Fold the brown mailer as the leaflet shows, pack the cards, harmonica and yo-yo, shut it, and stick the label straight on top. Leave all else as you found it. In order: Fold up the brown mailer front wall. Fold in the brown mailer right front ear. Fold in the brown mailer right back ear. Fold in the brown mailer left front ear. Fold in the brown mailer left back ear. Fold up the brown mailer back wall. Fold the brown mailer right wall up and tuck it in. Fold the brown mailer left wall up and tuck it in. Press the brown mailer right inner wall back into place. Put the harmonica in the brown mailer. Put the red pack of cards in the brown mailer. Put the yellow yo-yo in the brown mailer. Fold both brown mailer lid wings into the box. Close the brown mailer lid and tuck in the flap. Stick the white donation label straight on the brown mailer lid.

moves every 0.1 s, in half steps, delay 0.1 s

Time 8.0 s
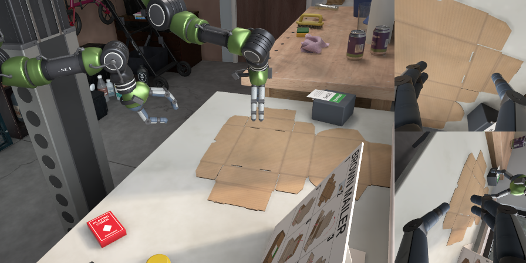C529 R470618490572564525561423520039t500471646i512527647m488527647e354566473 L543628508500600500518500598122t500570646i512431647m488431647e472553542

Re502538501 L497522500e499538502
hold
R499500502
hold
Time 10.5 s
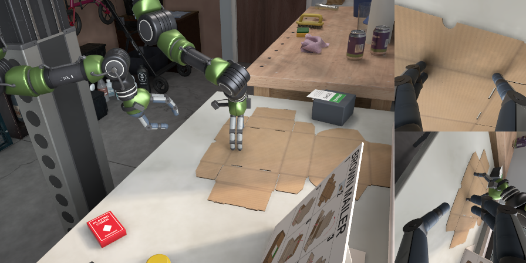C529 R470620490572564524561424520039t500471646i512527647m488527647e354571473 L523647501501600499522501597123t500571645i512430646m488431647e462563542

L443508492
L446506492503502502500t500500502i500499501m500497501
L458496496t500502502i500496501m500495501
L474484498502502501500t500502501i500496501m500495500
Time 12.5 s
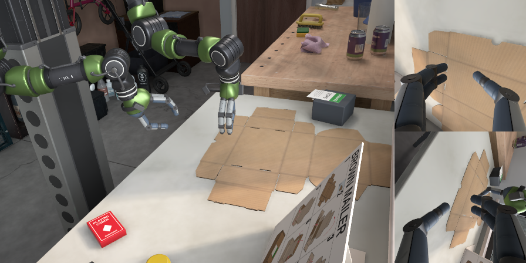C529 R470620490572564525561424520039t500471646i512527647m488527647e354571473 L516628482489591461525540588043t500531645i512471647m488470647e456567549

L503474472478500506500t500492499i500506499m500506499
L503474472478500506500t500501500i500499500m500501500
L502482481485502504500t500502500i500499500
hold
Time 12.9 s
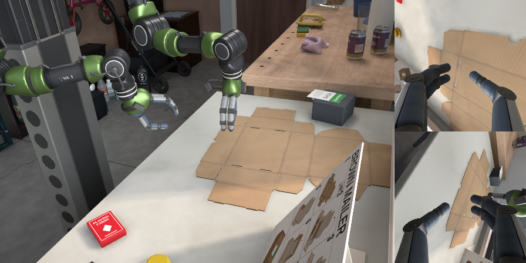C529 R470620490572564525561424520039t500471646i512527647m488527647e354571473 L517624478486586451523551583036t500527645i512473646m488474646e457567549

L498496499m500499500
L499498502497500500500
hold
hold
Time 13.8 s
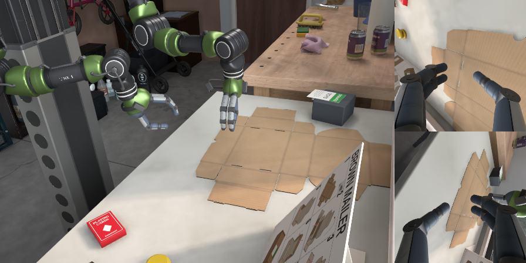C529 R470620490572564524561424520039t500471646i512527647m488527647e354571473 L517624477485585450526552581055t500537645i512465647m488465647e457567549

L506510492510522490500t500525500i500477500m500477500
L506512495510522490500t500521500i500482500m500482500
L506512495509522492500i500488500m500487500
L505512494509522492500i500492500m500491500
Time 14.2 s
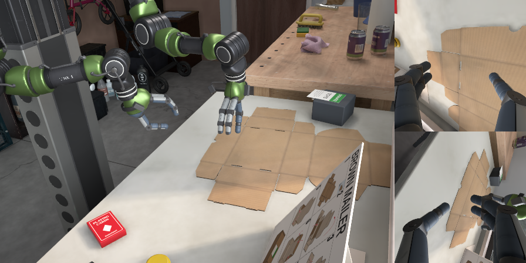C529 R470620490572564524561424520039t500471646i512527647m488527647e354571473 L518627475483589458540545580120t500571646i512433647m488433647e459565545

L505510494509522492500t500502500
L506510492509522492500m500499500
L506512495509522492500
L506512495510522490500
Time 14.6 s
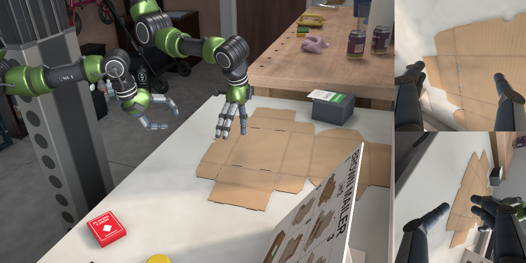C529 R470620490572564524561424520039t500471646i512527647m488527647e354571473 L520629474482592465552539576126t500574646i512427647m488427647e461563542

L505512494510522490500
L505512494510522490500
L505512494509522492500
L506510495509522492500
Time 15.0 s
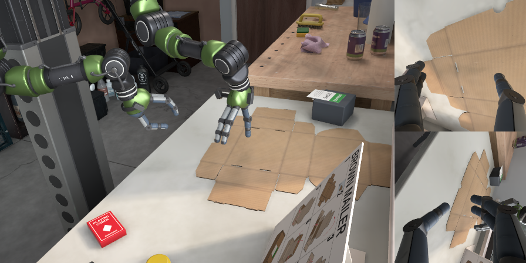C529 R470620490572564524561424520039t500471646i512527647m488527647e354571473 L521631473483595473564531570126t500574646i512427647m488427647e461561539

L506510495509522492500
L505512494509522492500
L505512494509520492500
L505512494509522492500
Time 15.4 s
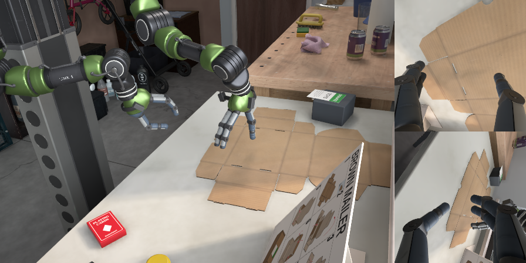C529 R470620490572564524561424520039t500471646i512527647m488527647e354571473 L522634472484597480574525563126t500574646i512427647m488427647e462560536

L506512495509522492500
L505512494510522490500
L505512494510522490500
L505510494509522492500
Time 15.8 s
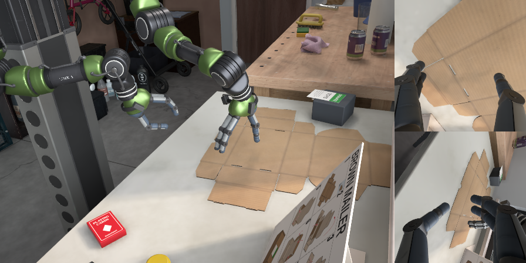C529 R470620490572564525561423520039t500471646i512527647m488527647e354571473 L523636471487598487582518555126t500574646i512427647m488427647e463558534

L506512495509522492500
L506512495509522492500
L504518495508518493500
L501526498
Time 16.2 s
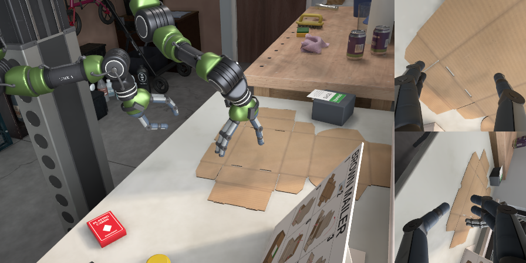C529 R470620489572564525561423520039t500471646i512527647m488527647e354571473 L525638470491599495590510543126t500574646i512427647m488427647e463556530

L499532502
L499532502
L499526502
L499524502
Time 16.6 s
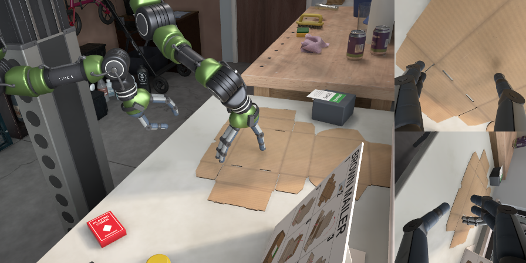C529 R470620489572564525561423520039t500471646i512527647m488527647e354571473 L525644469492600497591509540126t500574646i512427647m488427647e465553527

L498518503
hold
hold
L499508504
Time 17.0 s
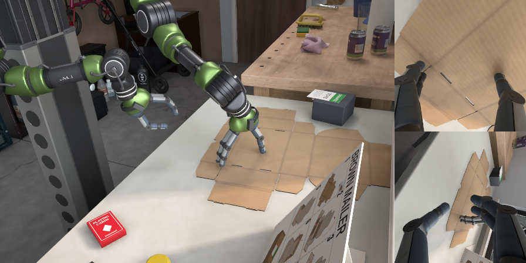C529 R470620490573564524561423520039t500471646i512527647m488527647e354571473 L525646469493600497591508541126t500575645i512427647m488427647e466552526

hold
Lt500499500
L496508502t500499500
L483508499t500499500
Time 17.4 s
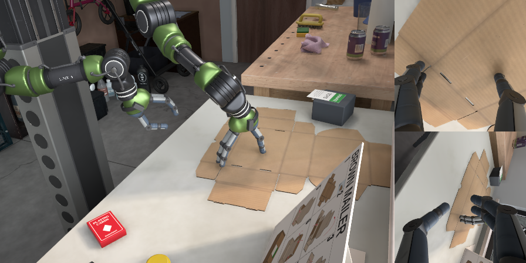C529 R470620490573564525561423520039t500471646i512527647m488527647e354571473 L525646469494600497591507541126t500575645i512427647m488427647e466552526

L466506495
L453506492
L446504492t500494503
L443504492t500492504
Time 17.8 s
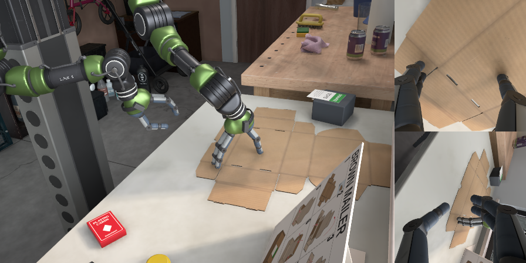C529 R470621490572564525561424520039t500471646i512527647m488527647e354571473 L520646468494600497591507541126t500579643i512427647m488427647e463554527

L442504491t500491504
L443504492t500490504
L444506490t500490504
L444506490t500490504
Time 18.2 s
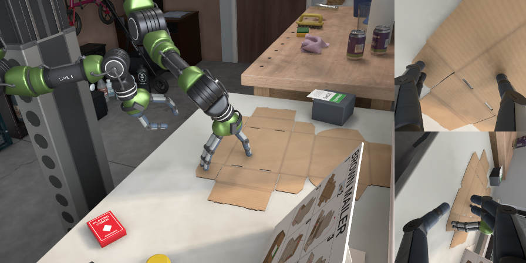C529 R470620490572564525561423520039t500471646i512527647m488527647e354571473 L511646466494600497591507540126t500577644i512427647m488427647e456558529

L444506490t500489504
L442506491
L442506491499500504500t500489505
L442506491t500489504
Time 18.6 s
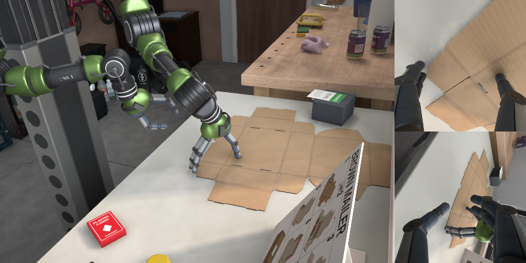C529 R470620490572564525561423520039t500471646i512527647m488527647e354571473 L502646464494600497591506540126t500576645i512427647m488427647e452560530

L446506492
L461506495t500489504
L476506499
hold
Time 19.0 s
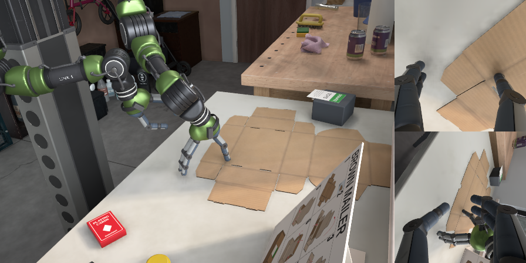C529 R470620490572564525561423520039t500471646i512527647m488527647e354571473 L496646462495600497591506540126t500575645i512427647m488427647e449561531

hold
L492506504t500489504
hold
L492500504
L492490504
L495478504
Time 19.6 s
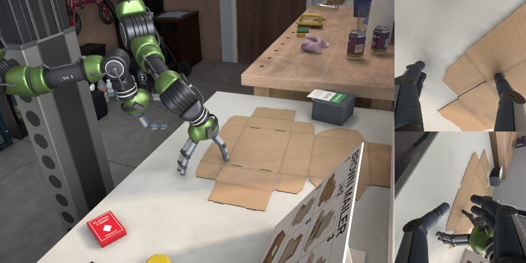C529 R470620490572564525561423520039t500471646i512527647m488527647e354571473 L496646462494600497591506540126t500574646i512427647m488427647e449561531

L496470502
L504470505498496503500t500496498i500507500m500507500
L514478511495490504500t500496497i500511500m500511500
L522488517492484507500t500497497i500510499m500510499
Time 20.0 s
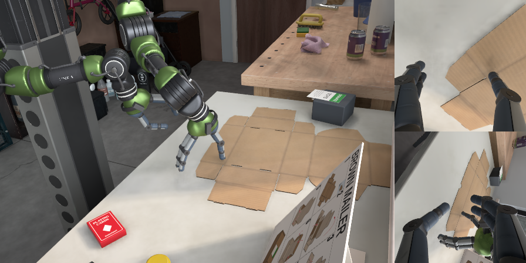C529 R470620489572564525561423520039t500471646i512527647m488527647e354571473 L495642462493600497591508541118t500564649i512429647m488429647e448563533

L527494518492482507500t500493498i500509499m500509499
L528494519492482507500t500491499i500510499m500510499
L528494519492482507500t500490500i500511500m500511500
L528494519492480507500t500489500i500512500m500512500
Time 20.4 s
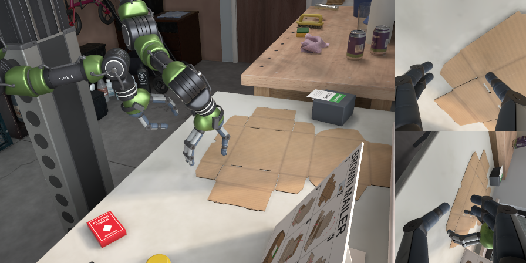C529 R470620489572564525561423520039t500471646i512527647m488527647e354571473 L500640465489599491586514550093t500554646i512445646m488445646e451563535

L528494519492480507500t500488500i500512500m500512500
L528496519491480506500t500489500i500512500m500512500
L530496520491482506500t500488500i500512500m500512500
L531496521492482507500t500488500i500512500m500512500
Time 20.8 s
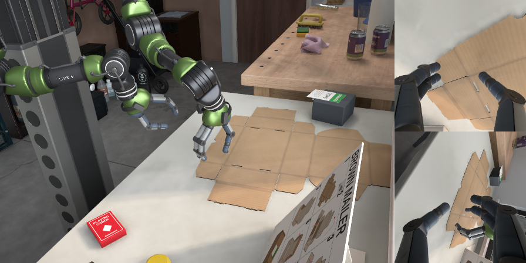C529 R470620489572564525561423520039t500471646i512527647m488527647e354571473 L505639468487598484578520559065t500541646i512459647m488459647e453564538

L531494521492482507500t500493500i500507500m500507500
L533494523492480507500t500492498i500506499m500506499
L535494524492480507500t500496500i500503500m500503500
L538496526492482507500t500494499i500504500m500504500
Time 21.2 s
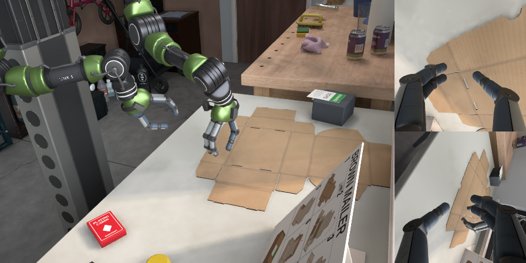C529 R470620489572564525561423520039t500471646i512527647m488527647e354571473 L511639471485596478571526566044t500530645i512469646m488469646e456564539

L541494526492482507500t500486496i500511498m500511498
L542494527492482507500t500498500i500502500m500502500
L542494527492480507500t500505502
L542496527494480505500t500508502
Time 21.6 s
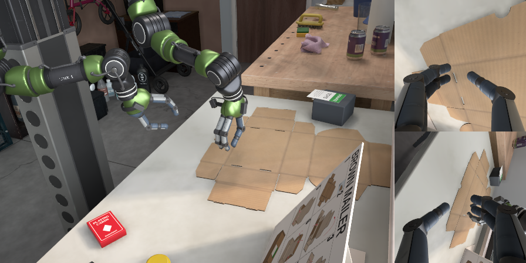C529 R470620490572564525561423520039t500471646i512527647m488527647e354571473 L517638474483595473563531571029t500521643i512475645m488475645e459563541

L541496526494480505500
L541498526492482507500
L541498526491482506500
R518508503 L539498525491482506500
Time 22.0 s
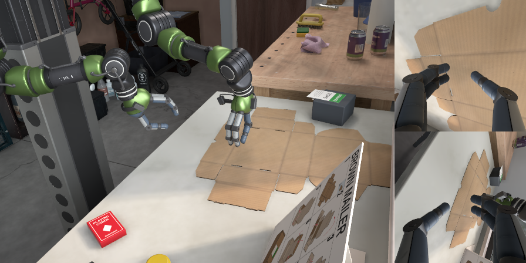C529 R470620490572564525561423520039t500471646i512527647m488527647e354571473 L525638479483593466552537577039t500529645i512472646m488472646e464562543

R551526509500498500500 L539498525491480506500
R583542513500496500500 L539498525492480507500
R601550516 L540500523492482507500
R605554514500496500500 L539500525492482507500
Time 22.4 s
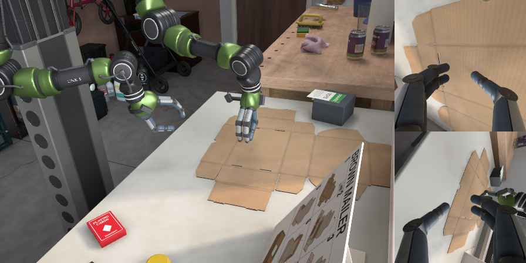C529 R479625491572564526561423521039t500471646i512527647m488527647e366574474 L532637483484590460541543580040t500529645i512472646m488472646e469560544

R604552516498496499500 L537498523492482507500
R589552512 L537498523494480505500
R566552510 L536498522492480504500
R539544505500498500500 L535498524492480504500
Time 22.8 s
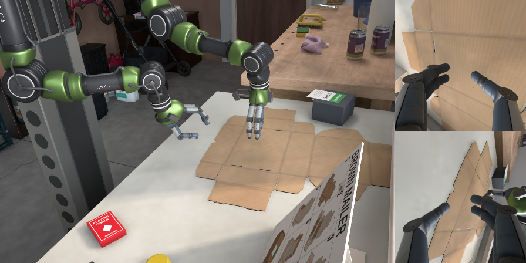C529 R495634493572564527560423522039t500471646i512527647m488527647e380576475 L538638486485588455532548582040t500529645i512472646m488472646e472559545

R516526502 L537498523491482506500
L530510520494484505500
L519530512
L506544505499496502500
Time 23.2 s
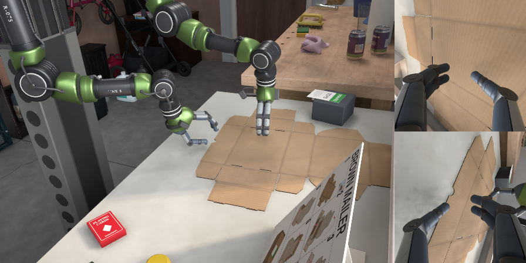C529 R500639493572564527560423523039t500471646i512527647m488527647e385576475 L545639490488585449520553583040t500529645i512472646m488472646e478555546

L499544502
L497532500
hold
L494516498t500507503
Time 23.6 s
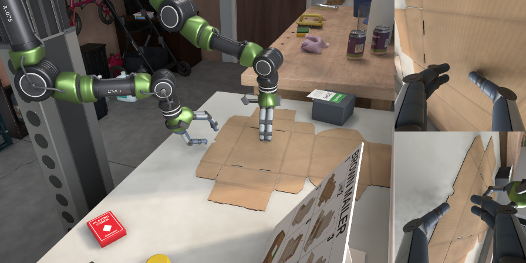C529 R500639494572564527560423523039t500471646i512527647m488527647e386576475 L546644491488585449519553583034t500523643i512472646m488472646e481552545

Lt500510503
Lt500512504
Lt500514504
Lt500516505
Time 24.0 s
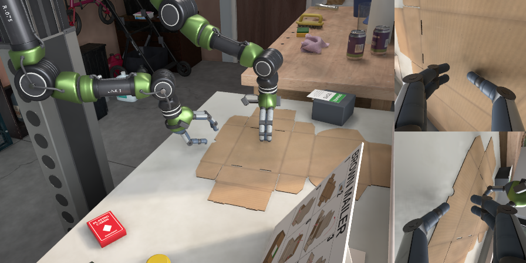C529 R500639494572564527560423523039t500471646i512527647m488527647e386576475 L546644491488585449519552583032t500521643i512472646m488472646e482552544

Lt500517505
R501500498 Lt500519505
R502502497 Lt500519505
Lt500520504
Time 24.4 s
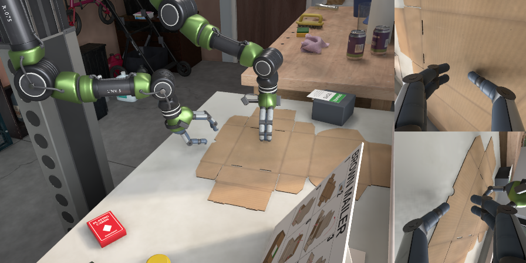C529 R500639493572564527560423523039t500471646i512527647m488527647e386576475 L546644491489585449519552583034t500523644i512472646m488472646e482552544

Lt500521504
Lt500522504
Lt500523504
Lt500524504
Lt500525503
R501514498 Lt500526503
R503526500 Lt500526503
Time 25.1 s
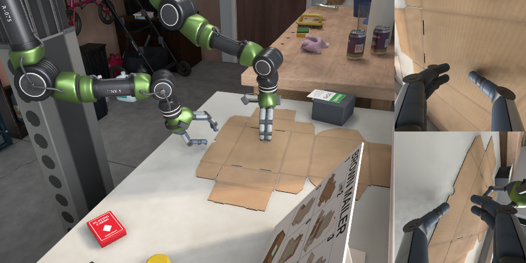C529 R500639493572564527560423523039t500471646i512527647m488527647e386576475 L546643490489585449519552583036t500525645i512472646m488472646e482551544

R514526495 Lt500527503
R522512491 Lt500528502
R522496491
R512486494 Lt500528502
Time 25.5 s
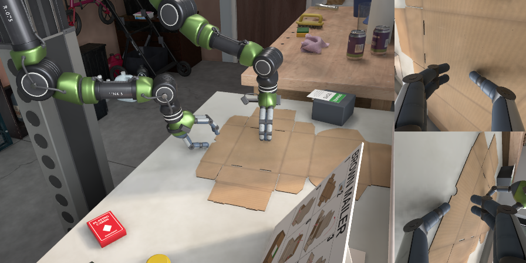C529 R501642493572564527560423523038t500472645i512527647m488527647e388576475 L546643490489585449519552583037t500526645i512472646m488472646e482551544

R503488500t500498500 Lt500528502
R489496504 Lt500529502
R488508506t500502500
R493516502
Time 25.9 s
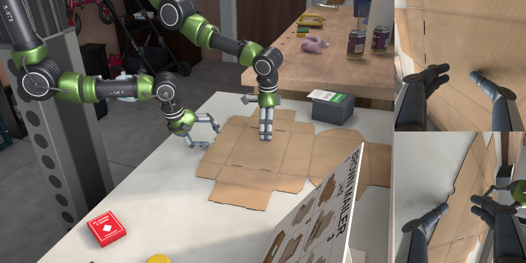C529 R501641493572564527560423523041t500470645i512527647m488527647e388576475 L546643490489585449519552583037t500527645i512472646m488472646e482551544

R510514497 Lt500530501
R520506493
R520496493 Lt500530501
R512486497t500498500
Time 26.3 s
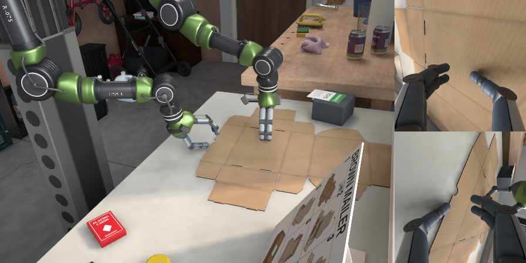C529 R501642492572564527560423523038t500472645i512527647m488527647e389576476 L546643490489585449519552583038t500528645i512472646m488472646e482551544

R511476498 Lt500530501
R512468497
R515462494
R519462492500502500500t500501500i500496500m500496500
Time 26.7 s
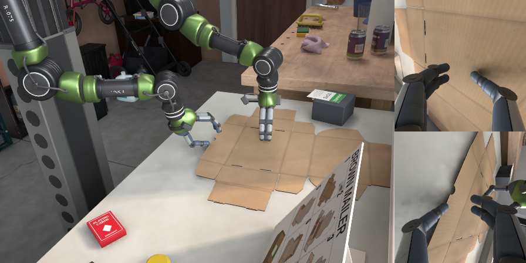C529 R502639492571564528560423523042t500468646i512527647m488527647e389576476 L546643490489585449519552583038t500528645i512472646m488472646e482551544

R519474482510510503500t500501500i500495500m500495500
R516492472520518507500t500501500i500495500m500495500 Lt500531501
R512506464526524509500t500501499i500495500m500495500
R510512460528528509500i500495500m500495500
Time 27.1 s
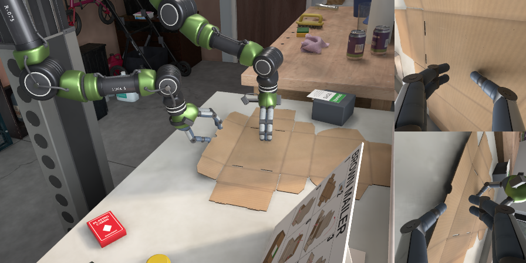C529 R504635490571564528563424516041t500465646i512523647m488523647e390576475 L546643490489585449519552583039t500528645i512472646m488472646e482551544

R507512460530528510500t500501499i500495500m500495500
R509512459530528510500t500501500i500495500m500495500
R510514460530528510500t500501500i500495500m500495500
R511514463527528511500t500501500i500495500m500495500
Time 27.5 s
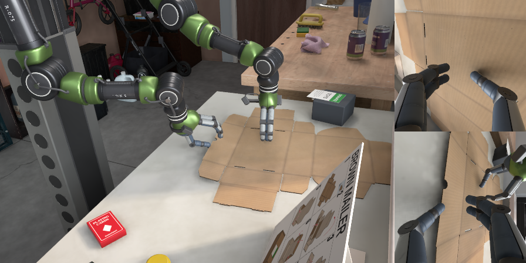C529 R504638484571564528569429488039t500460646i512517647m488517647e393575474 L547643489489585448520553583039t500528645i512472646m488472646e482551544

R509508472520520507500t500500499i500495500m500495500
R508504483t500500499i500495500m500495500
Rt500500499i500495500m500495500
Rt500501500i500495500m500495500 Lt500532500
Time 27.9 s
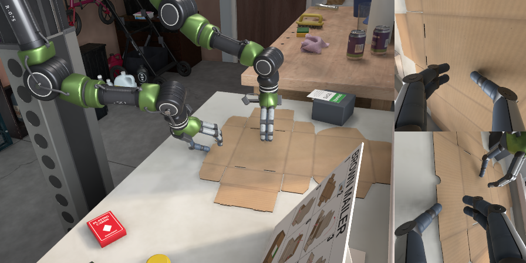C529 R505639479571564528570434473039t500455645i512511647m488511647e395575473 L547643489489585448520553583039t500528645i512472646m488472646e482551544

Rt500501500i500495500m500495500
Ri500495500m500495500
Rt500508500i500496498m500496498 Lt500532501
Rt500519498i500491494m500491494
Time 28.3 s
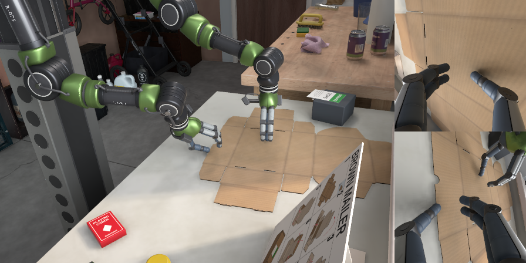C529 R505640479571564528570434473034t500454645i512506647m488506647e395575473 L547643489489585448520553583039t500528645i512472646m488472646e482551544

Rt500529495i500485491m500485491
Rt500530493i500486492m500486492
Rt500525494i500491495m500491495 Lt500531501
Ri500497499m500497499
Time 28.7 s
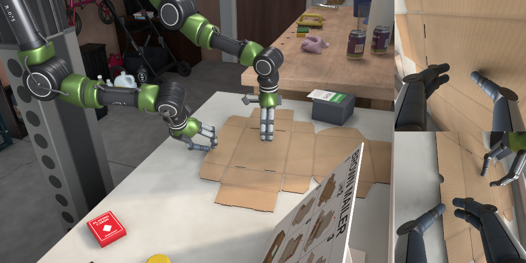C529 R504640480570565528571435473010t500466644i512493639m488493639e394575473 L547643489489585448520553583039t500528645i512472646m488472646e482551544

Rt500517496
hold
hold
Lt500530501
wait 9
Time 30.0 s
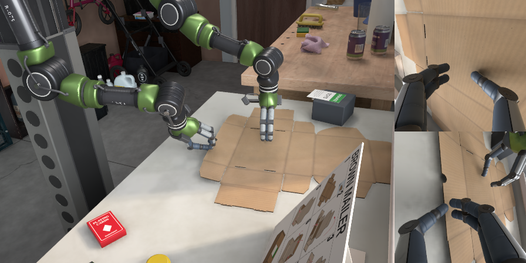C529 R503640480570566528572435473004t500469643i512490638m488490638e394575473 L547643489490585448520553582039t500528645i512472646m488472646e482551544

Lt500529501
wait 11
Lt500528501
hold
hold
hold
Lt500528501
Lt500528502
hold
hold
hold
hold
hold
hold
hold
hold
hold
hold
Lt500529501
hold
hold
hold
hold
hold
hold
hold
hold
Lt500530501
hold
hold
R516496499487492490500
R514496505478480486500t500513498i500508503m500508503
R511496508471472483500t500507501i500524507m500524507
R507496510467468480500t500502502i500533508m500533508
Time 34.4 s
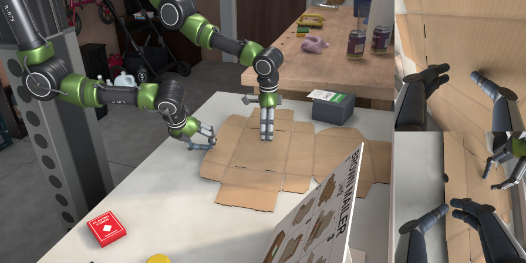C529 R503640481570565529571432482007t500470643i512494640m488494640e394575474 L547643489489585448520553582039t500528645i512472646m488472646e482551544

R505498514466468482500t500502502i500525505m500525505
R502498514466468482500t500504501i500519502m500519502
R501498516466466485500t500506501i500510501m500510501
R501496516469468484500t500507500
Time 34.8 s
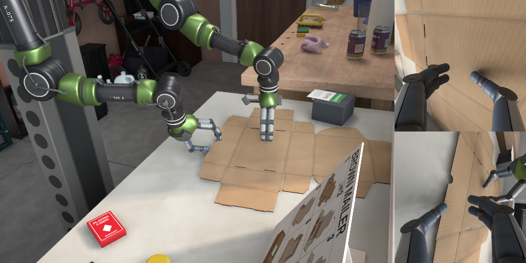C529 R502640483570565530565425509041t500467646i512524646m488524646e391576475 L547643489489585448520553583039t500528645i512472646m488472646e482551544

R503488512478478489500
R510478507t500507499 Lt500531501
R516468502495496496500t500508499
R523462500
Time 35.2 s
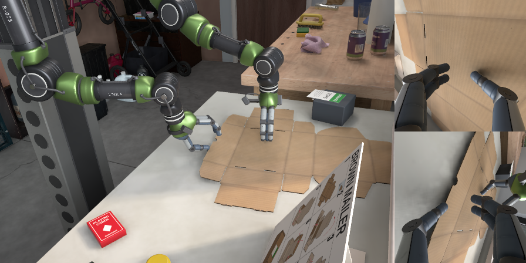C529 R502637484570565531560424525043t500468646i512528647m488528647e389576475 L547643489489585449520553583039t500528645i512472646m488472646e482551544

R531458496t500509498
R538456493t500510498
R548456489t500511498
R557458488t500510498
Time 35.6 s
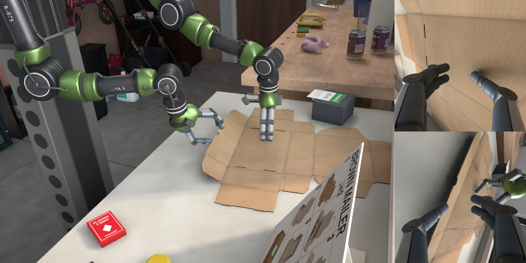C529 R505632483569565531560424526041t500469646i512528647m488528647e391576475 L547643489490585448520553583039t500528645i512472646m488472646e482551544

R568464484
R569476485
R553486490t500503500
Rt500500501
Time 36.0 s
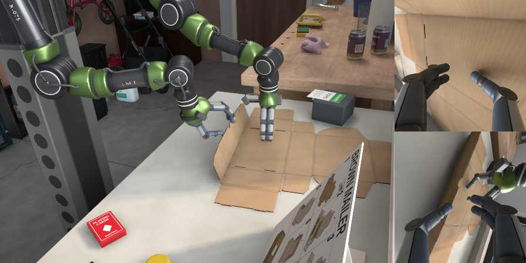C529 R515626480570565531560424526034t500477644i512528647m488528647e401574474 L547643489489585448520553583039t500528645i512472646m488472646e482551544

R514496501t500499501
Rt500498501
R506500502t500498501 Lt500531500
Rt500497501
R502506501503502502500 Lt500532500
R496516499510506507500t500497500
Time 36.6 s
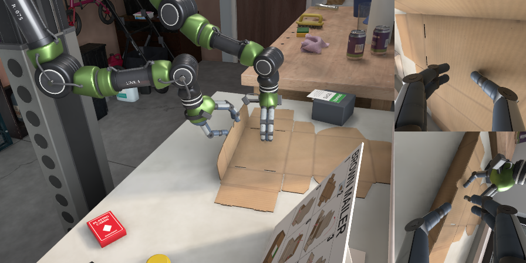C529 R516625480570564531559424526037t500474645i512528647m488528647e402574474 L547643489489585448520553583039t500528645i512472646m488472646e482551544

R490524497513510512500t500497500
R487528498516514515500t500497500
R488528496517514518500t500500501i500495500m500495500
R494526495518514519500t500501500
